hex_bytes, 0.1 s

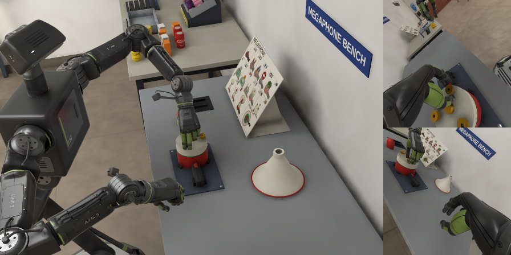R -142 961 930, 16 98 14, 77 -21 61, 19, tips 15 30 124, 24 64 125, 6 64 125, -10 40 66, -21 39 59. L -108 1039 1318, -1 100 0, -16 -1 99, 31, tips 15 -24 124, 24 -70 126, 7 -70 125, -10 -40 66, -21 -39 60. Base. Camera 1163, -5 59 80, 100 8 0

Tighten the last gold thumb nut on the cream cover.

800800800800800800CB98008008008008008008008008008008008008008008008008008007FA8086AAAEF800800800800800800800800800800800800800800800800800800
